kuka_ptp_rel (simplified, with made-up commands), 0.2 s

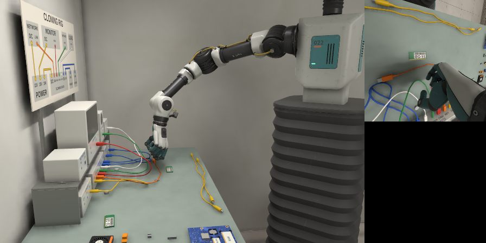R joints -36 79 72 -83 38 63, 277 -617 71, 22 -63 -74, 14 77 -62, 18, tips 17 24 106, 17 70 107, 7 43 74, -10 41 66, -21 39 59. Torso joints 444. Base. Camera 1167 192 470, -79 -57 -21, -58 81 0

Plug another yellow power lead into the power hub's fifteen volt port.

PTP_REL {A1 -0.01, A2 1.23, A3 -1.05, A4 -2.61, A5 5.06, A6 -3.42}
GRIP(17.9)
